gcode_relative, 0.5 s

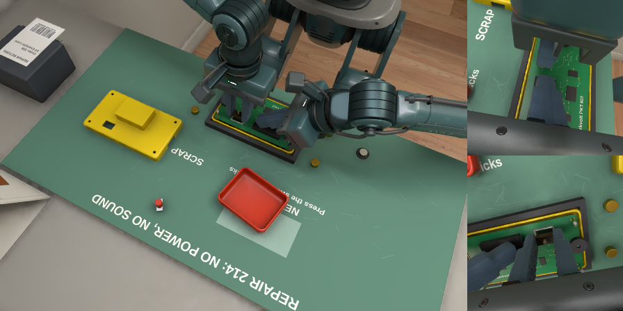R 395 -40 57, 0 0 -100, -1 -100 0, 21. L 390 10 55, 1 -74 -67, -100 0 -2, 0. Base. Camera 756 134 617, -43 -22 -88, -46 89 0

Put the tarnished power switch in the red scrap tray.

T1 G91 G1 X43.3 Y5.3 Z22.4 A0.1 B0.0 C-7.8 S0.3
T2 G91 G1 X0.5 Y0.1 Z13.5
